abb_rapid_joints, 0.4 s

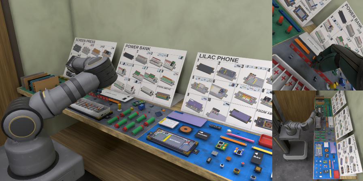R joints 31 68 87 108 -111 72 84, 521 202 67, 7 -1 -100, 100 0 7, 0, tips 13 33 105, 18 42 105, 3 43 105. Torso joints 489. Base. Camera -188 -601 494, 74 57 -37, 60 -80 -2
MoveAbsJ [31.5,67.7,86.5,107.7,-111.3,72.4,84.0], vmax, fine, tool0;
g_MoveTo 0.0;
Set_thumb [12.9,33.3,104.7];
Set_index [18.5,42.4,105.4];
Set_middle [2.8,42.5,105.4];
Set_torso [488.6];
Set_base [0.0,0.0,0.0];

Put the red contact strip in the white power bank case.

MoveAbsJ [34.6,66.2,86.9,119.8,-117.4,74.6,93.6], vmax, fine, tool0;
Set_thumb [13.0,40.0,102.7];
Set_index [17.8,38.0,103.7];
Set_middle [3.2,39.4,103.9];
Set_base [0.2,-0.1,0.0];
